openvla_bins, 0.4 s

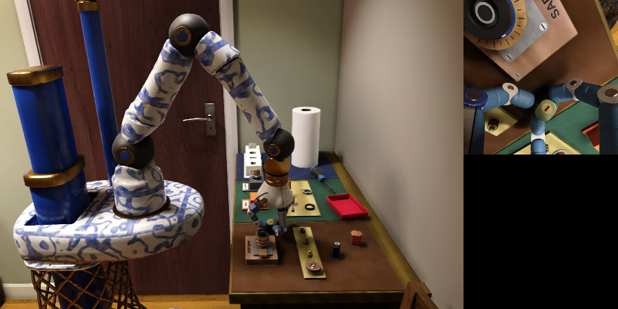R 110 197 990, -1 88 47, -34 -45 83, 25, tips 0 -17 129, 21 7 131, -20 7 131. Base. Camera 554, -4 -93 -35

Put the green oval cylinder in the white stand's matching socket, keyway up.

124 76 138 127 149 146 17 128 128 128 128 128 128 128 128 128 128 128 128
